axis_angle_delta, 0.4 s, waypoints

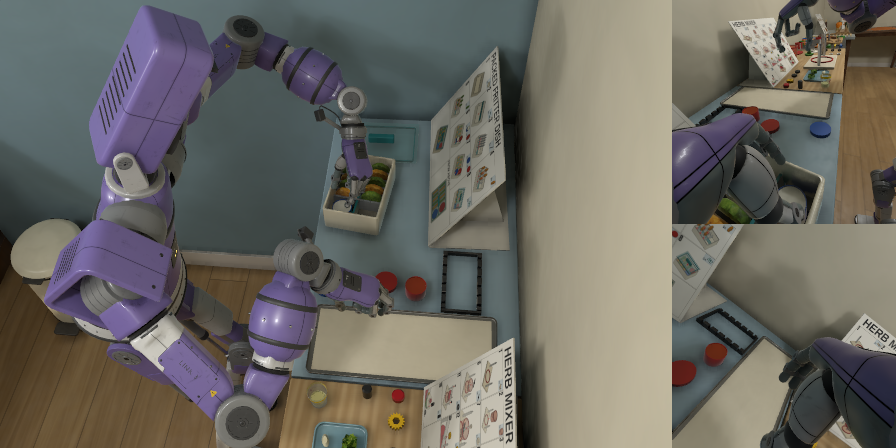R 435 -100 183, -1 0 -100, 100 -1 -1, 63, tips 15 8 125, 23 86 125, 6 85 126, -10 40 66. L 370 254 97, -39 -25 -89, -53 84 0, 33, tips 14 -14 124, 15 -80 126, 6 -44 73, -10 -41 65. Base. Camera 512 -770 1395, -9 58 -81, 100 5 -8

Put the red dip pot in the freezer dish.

right position: 0.0 0.0 0.0; gripper: 6.4; thumb: 0.0 0.0 0.0; index: 0.0 0.0 0.0; ring: 0.0 0.0 0.0
left position: 5.0 -6.0 2.5; rotation: 0.02 -0.01 1.00 24.3; gripper: 4.0; thumb: 0.0 0.5 0.0; index: 0.0 -0.5 0.0; middle: 0.0 0.0 0.0; ring: 0.0 0.0 0.0
base: 0.0 0.0 0.0
